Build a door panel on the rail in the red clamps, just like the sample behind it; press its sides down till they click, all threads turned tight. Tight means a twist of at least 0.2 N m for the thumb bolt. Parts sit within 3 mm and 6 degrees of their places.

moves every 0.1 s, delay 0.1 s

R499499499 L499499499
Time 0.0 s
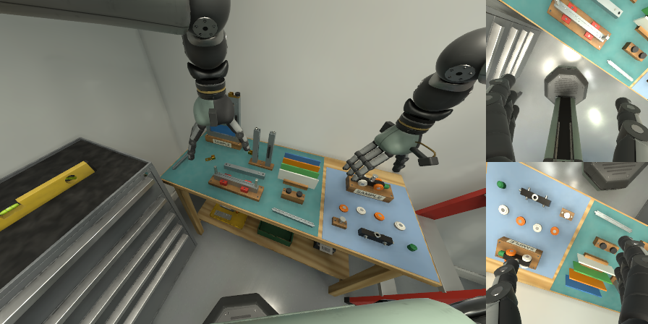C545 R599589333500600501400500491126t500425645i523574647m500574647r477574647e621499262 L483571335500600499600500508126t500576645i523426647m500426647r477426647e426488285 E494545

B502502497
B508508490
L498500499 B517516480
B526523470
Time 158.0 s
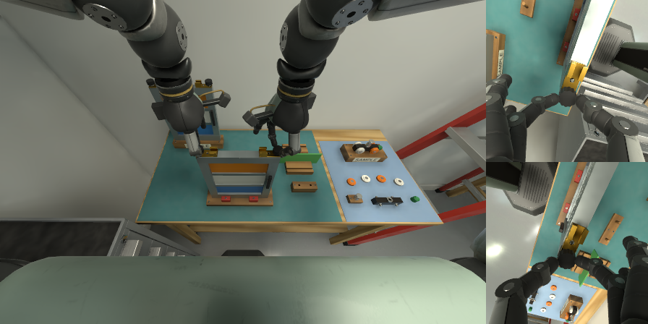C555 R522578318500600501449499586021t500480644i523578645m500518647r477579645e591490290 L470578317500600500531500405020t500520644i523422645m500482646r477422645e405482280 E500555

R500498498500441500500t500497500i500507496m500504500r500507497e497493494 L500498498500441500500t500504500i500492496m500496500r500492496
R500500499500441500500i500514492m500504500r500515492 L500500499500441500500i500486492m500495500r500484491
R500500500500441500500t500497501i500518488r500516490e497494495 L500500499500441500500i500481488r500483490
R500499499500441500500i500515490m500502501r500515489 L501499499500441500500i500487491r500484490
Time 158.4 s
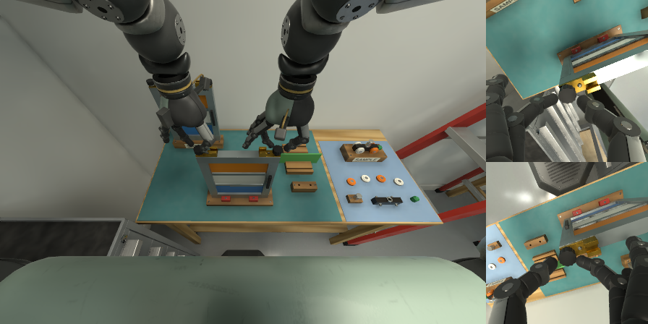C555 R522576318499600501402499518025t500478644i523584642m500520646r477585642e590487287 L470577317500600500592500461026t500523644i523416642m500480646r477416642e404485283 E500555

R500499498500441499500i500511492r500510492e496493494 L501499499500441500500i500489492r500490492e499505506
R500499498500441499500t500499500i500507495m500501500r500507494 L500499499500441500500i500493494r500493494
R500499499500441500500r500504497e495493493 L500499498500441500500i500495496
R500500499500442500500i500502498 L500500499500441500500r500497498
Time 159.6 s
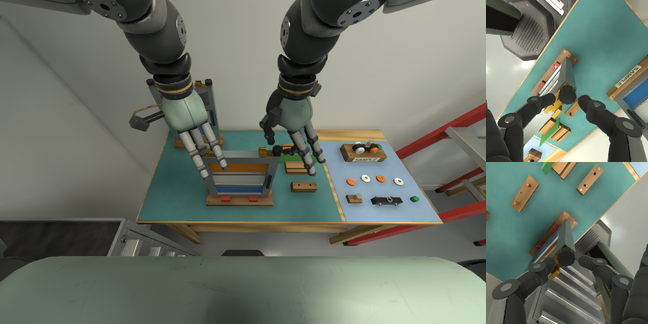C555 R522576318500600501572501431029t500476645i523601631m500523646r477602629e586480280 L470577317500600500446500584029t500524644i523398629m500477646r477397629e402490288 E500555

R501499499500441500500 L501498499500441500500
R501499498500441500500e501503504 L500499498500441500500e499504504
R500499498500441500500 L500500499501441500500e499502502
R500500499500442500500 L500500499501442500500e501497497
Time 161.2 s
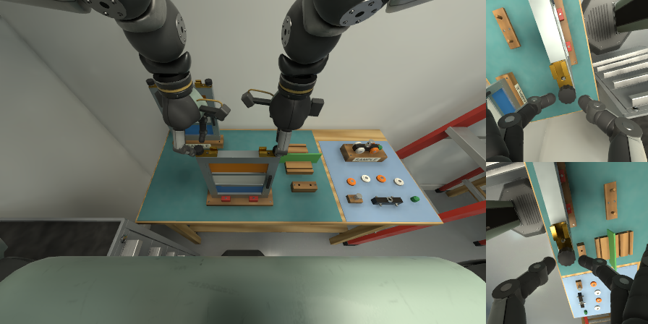C555 R522576318499600501515499599029t500476645i523600631m500522646r477602629e586479279 L470577317500600500463500407029t500524644i523398629m500478646r477397629e402490288 E500555

R500505499500524500500t500505500m500496500 L500505499500524500500m500504500
R500502499500545500500t500502499m500497499 L500502499500546500500t500501500m500501500e502497498
R500500499500555500500t500505498i500501499m500492497r500497503 L500500499501555500500t500498499i500501501m500506498r500501501
R500499499500557500500t500510496i500497502m500485494r500495504e503506508 L500499498501557500500t500493498i500506505m500513496r500504503e503494496
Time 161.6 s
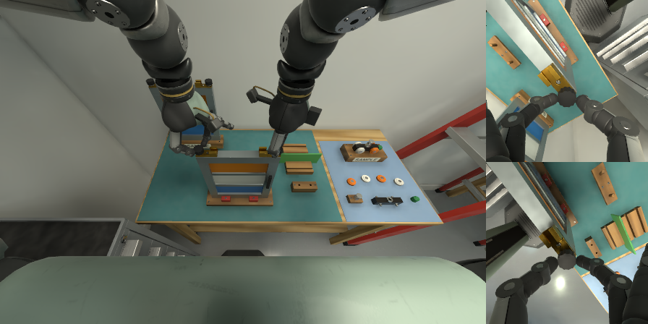C555 R522578318499600501557500582022t500479645i523600632m500519646r477602629e587481282 L470579317500600500426500433024t500522644i523398630m500480647r477397629e402490288 E500555

R500499499501557501500t500511496i500494505m500484494r500494505 L500499499500557500500t500489496m500517493r500507506
R500499499501557500500t500511496i500494505r500494505 L500499498500557501500t500490497i500506505r500506505e504494496
R500499499500558500500i500496503r500494505 L500499498500558501500t500490497i500506505m500517494r500506505
R500499499500557500500i500496503r500493505e502506506 L500499498500558500500i500507505r500506505e504494495
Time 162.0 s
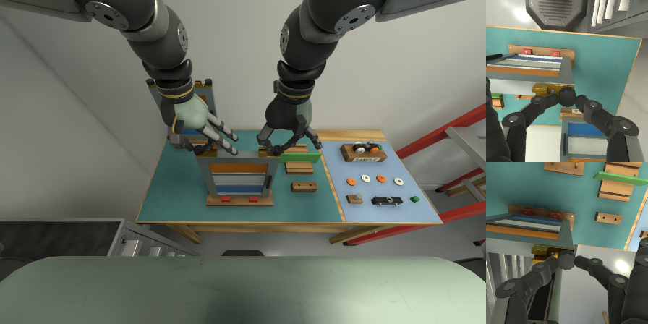C555 R522578318499600501600501510019t500480644i523593637m500517645r477596635e588484285 L470579317500600500401500513020t500519644i523404635m500482646r477404635e403488286 E500555

R500499499500557500500r500493504 L499499498500558500500i500507505r500506505
R500499499501557500500t500511496r500493504 L499499498500557500500e504494495
R500499499501557500500r500493504 L499499499500557501500i500505503m500517493r500503502
R500499499500557500500i500499501r500493504e502506506 L499499499500558501500
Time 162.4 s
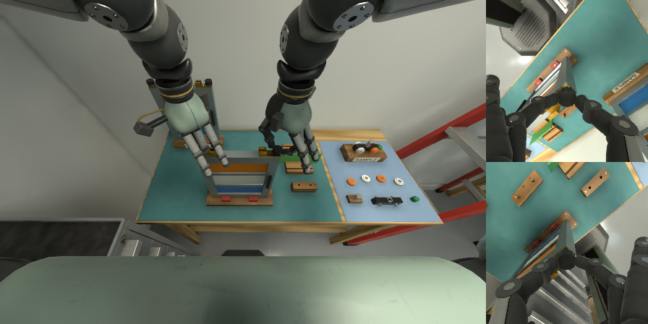C555 R522578318499600501573501431019t500480644i523590640m500517645r477588640e590487288 L470579317500600500445500584019t500519644i523411640m500482646r477411640e404485283 E500555

R500499500500558501500r500493504 L499499499500558500500
R500499500500558500500r500493503 L499499499500558500500i500503502e504494494
R500499499500557500500 L499500499500558500500e501499499
R500499499500558500500e500501502 L499500499500558500500
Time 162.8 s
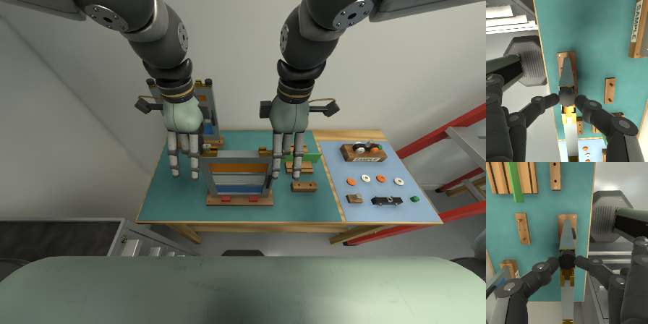C555 R522578318499600501496501400019t500481644i523589640m500517646r477579644e591490290 L470579317500600500529500596019t500519644i523415642m500482646r477413641e405483281 E500555

R500499499500558500500e498495497 L499499500500558500500
R500499499501557500500 L499499500501557500500e502498499
R501499499501557500500 L499499499501558500500i500499499e497506506
R500499499500557500500e500502502 L500500500500558500500
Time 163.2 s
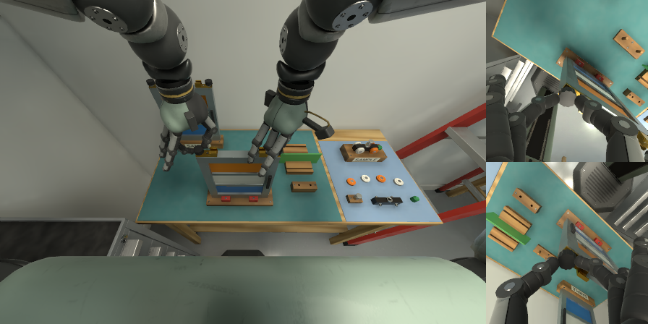C555 R522579318499600502421500439019t500481644i523589640m500517646r477577645e591490291 L470579317500600500592500540019t500519644i523416643m500483646r477413641e406482281 E500555

R500499499500557501500e498496497 L500500500500558500500
R501499499500557501500 L500499499501558500500i500502501e503498499
R501499499500557501500 L500499499501557501500e499504505
R500499499500558500500e499502502 L500500500500557501500
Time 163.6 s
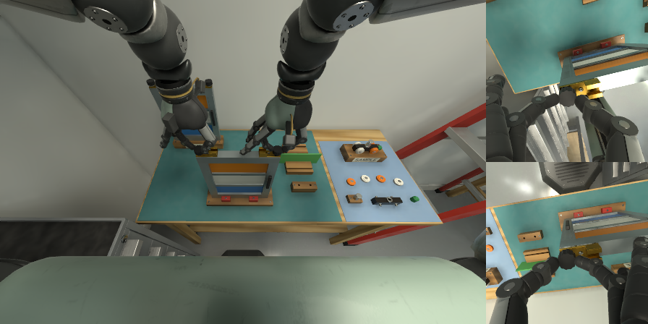C555 R522579318499600501402499519019t500481644i523589640m500518646r477577645e591490291 L470579317500600500590500456019t500519644i523416643m500483646r477413641e405482281 E500555

R500499499500558500500e497495497 L501500499500558500500
R500499499500553500500 L501499499500554500500
R500499499500534500500t500508497m500487495 L500499499500534500500
Rt500505499m500493498 L500500499500512500500t500491497i500502501m500514495
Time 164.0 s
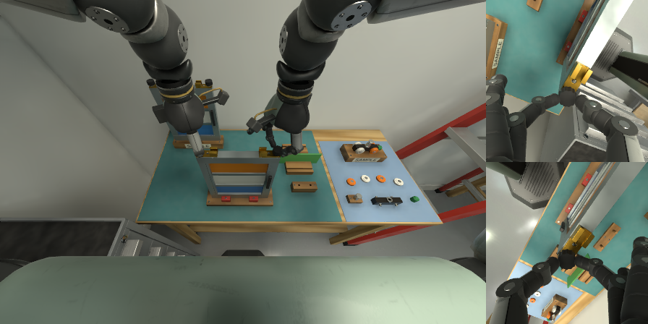C555 R522579318500600501445499584019t500481644i523589640m500518646r477577645e591490291 L470579317500600500531500405018t500519644i523417643m500483646r477413641e406482281 E500555

Rt500504499r500501500 Lt500496499i500501500m500506499
Rt500506498m500492497 Li500498499r500495497
Rt500505498m500493498 Lt500497499i500497498m500505499r500496497
R501499499t500502499m500498499r500499500 L500499499t500499499i500499500m500502499r500499499
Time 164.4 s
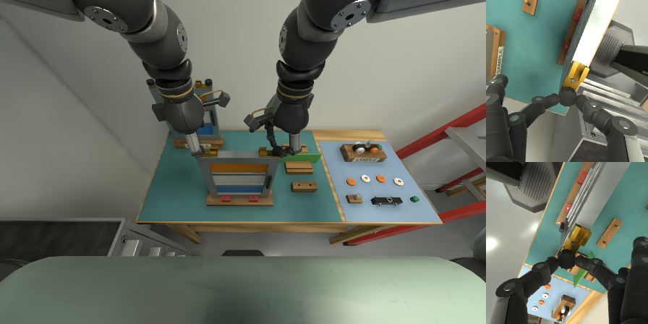C555 R522579318500600501449499586020t500480644i523589640m500518646r477579645e591491291 L470579317500600500527500404019t500520644i523417643m500483646r477411640e406482280 E500555

R501497499500496500500t500499500m500501500e500497496 L500498499500496500500t500500499i500501501m500501500r500502502
R500495499500476500500e499494493 L501496499500477500500t500501500i500502501m500500499r500504503
R500493498500455500500t500499500e498492492 L501493498500457500500m500499499r500503502
R500495498500445500500t500497500i500502498m500502500r500505498e497492493 L500494498500448500500t500501500r500501501
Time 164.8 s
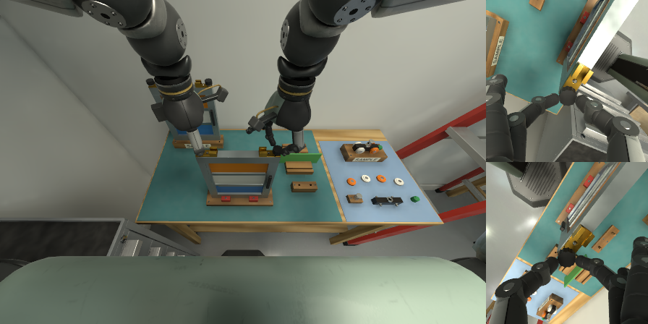C555 R522577318499600501429499571021t500480644i523589640m500519646r477577645e591489289 L470578317500600500549500413020t500520644i523418644m500483646r477412641e406482280 E500555

R500498499500443500500t500496500i500507495m500503500r500515492e497493495 L500498499500445500500t500503500i500490494m500496500r500493495
R500499499500443500500i500511492m500504500r500515492 L500499499500445500500i500486492m500496501r500491493
R500499499500442500500i500510493r500513492e496494495 L500499499500444500500t500503501i500487491m500496501r500487490e498505506
R501500499500443499500i500506495r500511492 L500500499501445500500i500489492r500491493
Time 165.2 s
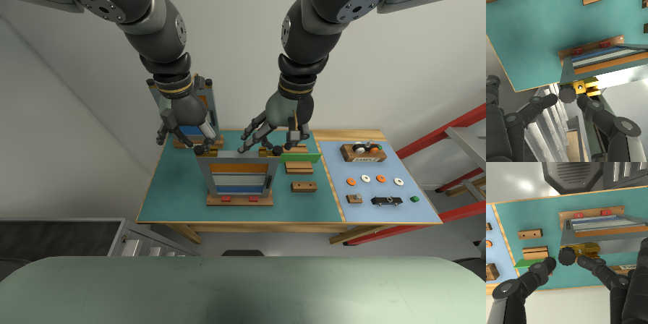C555 R522576318499600501400499492028t500476644i523597635m500522646r477591638e590486286 L470577317500600500597500476026t500523644i523408638m500479646r477408637e404484282 E500555

R500499499500442500500i500504496m500501501r500509493e495493494 L500500499501446500500i500491493r500492494
R500499498500441500500i500503497r500507494 L500499498500445500500
R500499498500443500500 L500499499500445500500i500497497e499505505
R500500499500442500500r500503498 L501500499500445499500r500499499
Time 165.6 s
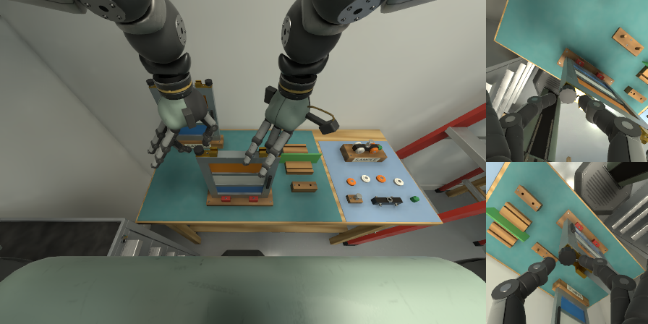C555 R522576318499600501441500419030t500476644i523601630m500523647r477601630e588483283 L470577317500600500583500555029t500524645i523399630m500478646r477399630e403487284 E500555

R500500499500442500500i500501499e494493493 L501500499500445500500
R500499499500442500500 L500499499500445500500i500497497r500498498
R500499499501443500500 L500499499500445500500e499504504
R500499499501442500500e499500502 L500499498500444500500
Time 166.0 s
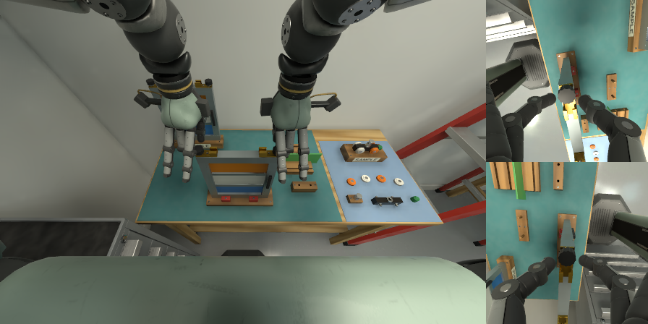C555 R522576318499600501524501403030t500476644i523602629m500523647r477603629e587480280 L470577317500600500516500599029t500524645i523401632m500478646r477399631e402489287 E500555

R501500498500446499500 L500499498500445500500e502496498
R501500499500466500500 L500500499500446500500e502496497
R500499499500488500500 L500500499500449500500
L500499499500468500500
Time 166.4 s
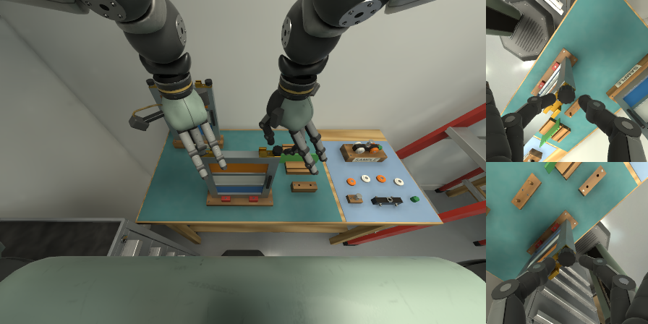C555 R522576318499600501576501435030t500476644i523602629m500523647r477603629e586480280 L470577317500600500438500579029t500524645i523400632m500478646r477399631e402489286 E500555

hold
hold
L501499498500500500500
hold
hold
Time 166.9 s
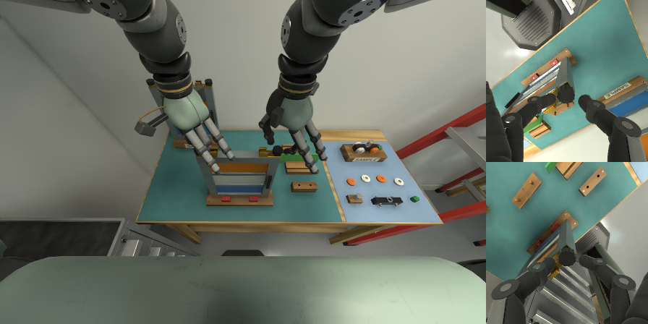C555 R522576318499600501576501435030t500476644i523602629m500523647r477603629e586480280 L470577317500600500425500566029t500524645i523400632m500478646r477399631e402489287 E500555

R500506498t500501501m500497500 L500507499t500498500i500497497m500501500r500498498
R499512498t500504501m500494500 L500513499t500495500m500504500
R500509499 L500509500500500499500t500495500
R500502499500502500500t500505500m500494500 L500502500500502499500t500495500i500497497m500504500
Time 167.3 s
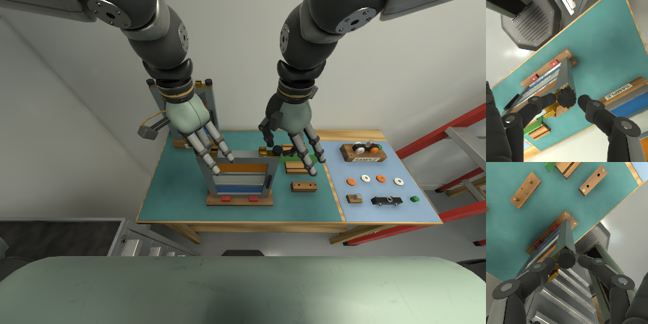C555 R522579318499600501576501435027t500476645i523602629m500521647r477603629e586481281 L470580317499600500425500566027t500523645i523400632m500479646r477400631e402491289 E500555

R500499498500514500500t500501499m500498499 L500499498501515500500t500499500m500501500e501497497
R500499498500528500500t500511496i500497502m500482493r500498502 L500499498501528500500t500490496i500498499m500516494r500499499
R500499499500534501500t500522490i500495504m500468483r500495504 L500499499500534500500t500479491i500501501m500531485r500502502
R500499500500534501500t500529485i500494505m500460475r500492506 L500500499500534500500t500472485i500505504m500540476r500505504e503496498
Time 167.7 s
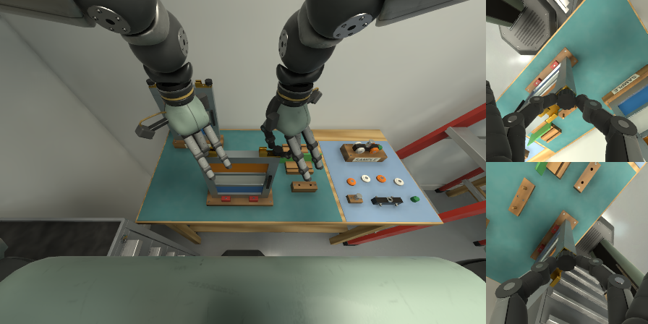C555 R522579318499600500560501420021t500479645i523602630m500517647r477603629e586482283 L470580317500600500441500581021t500520645i523401632m500481646r477400632e402490288 E500555

R501499500500535500500i500494505m500461476r500493505 L500499499500534500500i500506505r500507505
R501499499500533500500t500528486i500494505r500494505 L500499499500533500500t500473486i500507505m500540477r500507505
R501498499501520500500i500493505m500460476r500493504 L500499499500520500500i500506504r500507505
Ri500493504r500493504 L500498498501507501500i500505503m500540476r500507504
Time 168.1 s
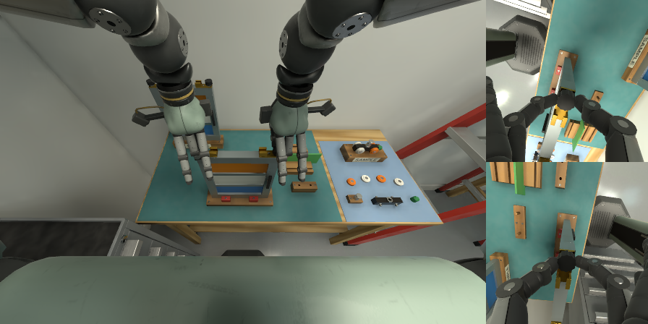C555 R522580318499600500515500401018t500481644i523595635m500516646r477595636e588484285 L470581317501600499487501599018t500518644i523406636m500482646r477407637e402489287 E500555

R501498499500502500500i500493504r500493504 Li500506504r500507504
Ri500493504r500493504 Li500507504
R501498499500502500500i500494503r500493504 L500499499500503500500r500506503
R501498499501509500500i500494503r500493504e498499499 L500499498500513500500
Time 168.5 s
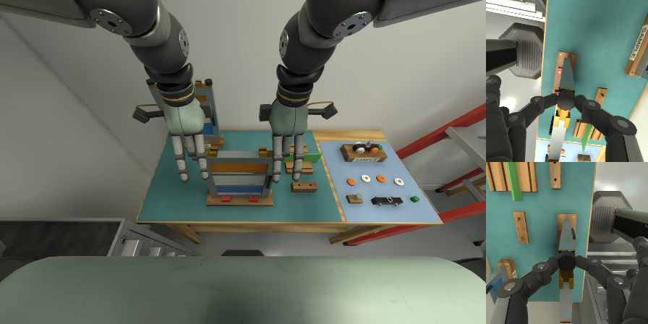C555 R521580318499600500508500400018t500481644i523587640m500516646r477586641e588485285 L470581317500600500492500600018t500518644i523413641m500482646r477415642e403489287 E500555

R501498499501517500500i500495503r500494503 L500498498500523500500i500504502r500505502
R501498499500521500500 L500499498501529500500i500504502r500504502e502496497
R501498499500521500500i500496502 L501499498501528500500
R501498498501513500500 L501498498500517500500
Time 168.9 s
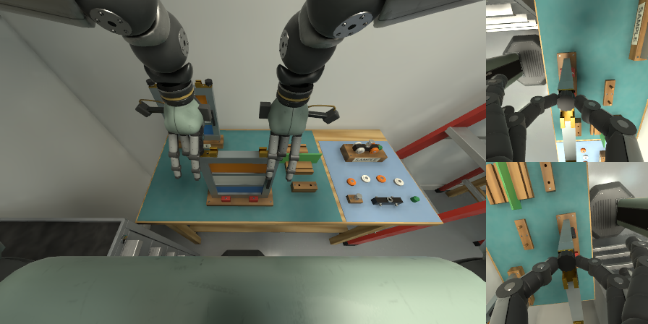C555 R522580318499600500488500401018t500481644i523581644m500516646r477579645e589485285 L470581317500600500521500598018t500518644i523418644m500482646r477421644e403488286 E500555

L501498498500507500500
Li500502501
hold
R501498499500501500500t500521491m500468484 Lt500479490i500501500m500531484
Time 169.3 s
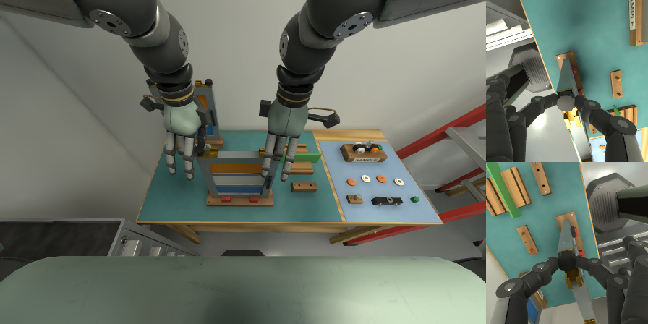C555 R522580317499600501477500403018t500481644i523578645m500516646r477578645e589485285 L470581317500600500536500593018t500518644i523420645m500482646r477422645e403487285 E500555

Rt500507498m500488496 Lt500493497i500499500m500512496
R501497498t500499500m500499500 L501497498t500501500m500500501
R501497498m500500499 Lm500499500
Rt500500499m500500499 L502497498
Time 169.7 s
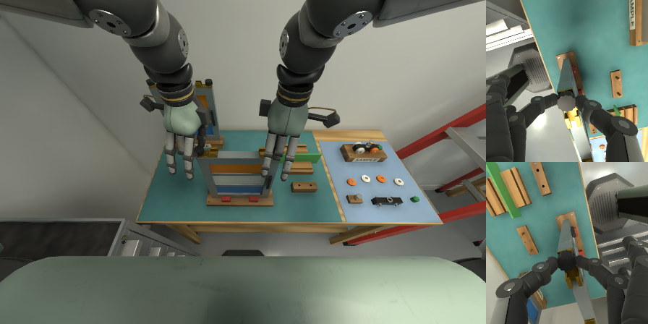C555 R522580318499600500477500403020t500480645i523578645m500518647r477578645e589485286 L470581317500600500536500593020t500520644i523420645m500482646r477422645e403487285 E500555

R501498499t500500499m500500499 Lt500500499m500499499
Rt500498500m500502500 Lt500502499m500498499
Rt500493500i500508496m500508500r500508496 L500499499t500507500i500493496m500493500r500492496
R500496498t500489500i500514493m500512500r500515491 L500496499t500512500i500490494m500490500r500486492
